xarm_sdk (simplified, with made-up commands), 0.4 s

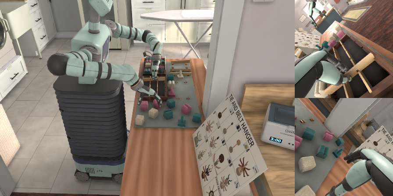R 415 -419 144, 0 0 -100, 100 0 0, 81, tips 13 -10 103, 18 89 104, 3 90 105. L 416 -13 55, -4 -6 -100, -8 100 -5, 1, tips 13 -33 105, 18 -45 106, 4 -46 105. Base. Camera 499 -1385 849, -8 82 -57, 100 8 -3
right.set_servo_cartesian([415.5, -418.6, 143.9, -179.9, -0.1, 90.0])
right.set_gripper_position(850)
right.move_thumb(12.6, -10.3, 103.3)
right.move_index(17.8, 89.0, 104.3)
right.move_middle(3.4, 89.6, 105.3)
left.set_servo_cartesian([416.0, -12.9, 55.3, -176.9, -2.6, -175.4])
left.set_gripper_position(6)
left.move_thumb(12.7, -32.6, 104.9)
left.move_index(17.8, -45.1, 106.2)
left.move_middle(3.8, -46.4, 105.2)
base.move(0.0, 0.0, 0.0)

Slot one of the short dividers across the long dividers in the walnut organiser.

right.set_servo_cartesian([415.6, -418.3, 144.1, -179.8, 0.0, 90.0])
left.set_servo_cartesian([415.4, -12.4, 52.2, -177.1, -2.7, -175.5])
left.set_gripper_position(0)
left.move_thumb(15.7, -52.6, 95.8)
left.move_index(16.8, -30.1, 99.2)
left.move_middle(3.8, -40.4, 102.2)
base.move(0.0, 0.1, 0.0)
